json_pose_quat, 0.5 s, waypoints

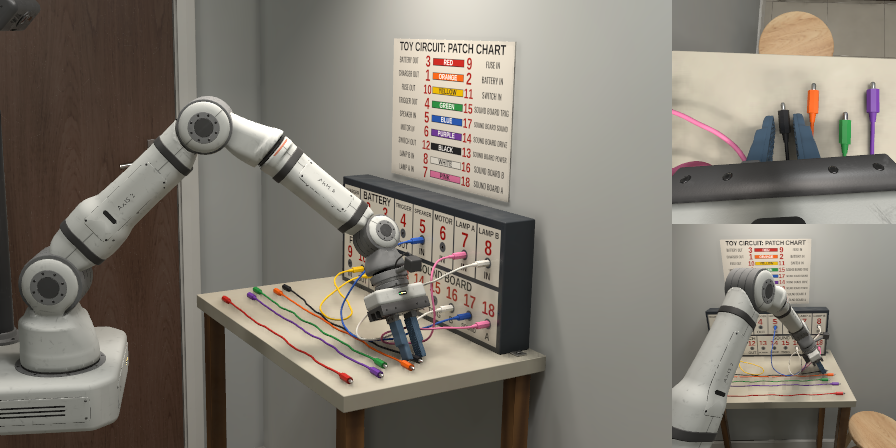R 700 -162 15, 23 -44 -87, -88 -47 0, 21. Base. Camera 327 -1771 592, 14 97 -20, 99 -14 1
{"arm": {"position": [0.700, -0.162, 0.015], "rotation": [0.134, 0.830, -0.495, 0.220], "gripper": 0.021}, "base": [0.000, 0.000, 0.000]}

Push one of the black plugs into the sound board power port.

{"arm": {"position": [0.700, -0.162, 0.014], "rotation": [0.134, 0.830, -0.495, 0.219], "gripper": 0.000}}
